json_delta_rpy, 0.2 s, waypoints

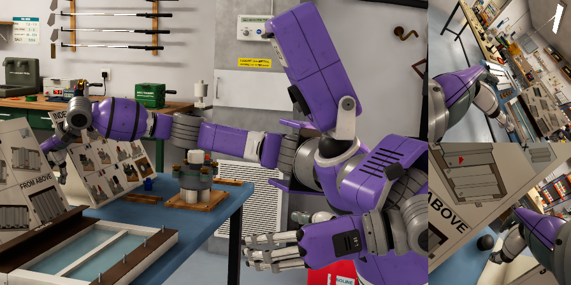R 639 -576 965, -13 -16 -98, 81 -58 -1, 37, tips 15 11 124, 15 82 126, 6 44 74, -10 40 66. L 421 284 1081, 33 -93 -18, -92 -36 17, 96, tips 15 12 123, 21 -106 124, 4 -106 125, -13 -107 122. Base. Camera 853 1019 1373, -40 -90 -18, -92 40 3

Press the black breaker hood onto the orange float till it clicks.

{"right": {"position": {"x": 6.4, "y": -5.1, "z": -28.0}, "rotation": {"roll": -0.3, "pitch": -0.5, "yaw": 0.3}, "grip": 0.39, "thumb": {"thumb_x": 0.0, "thumb_y": -0.2, "thumb_z": 0.0}, "index": {"index_x": -0.7, "index_y": 0.0, "index_z": -0.1}, "middle": {"middle_x": 0.5, "middle_y": -0.1, "middle_z": -0.1}, "ring": {"ring_x": 0.0, "ring_y": 0.0, "ring_z": 0.1}}, "left": {"position": {"x": -0.4, "y": -0.1, "z": 0.4}}}
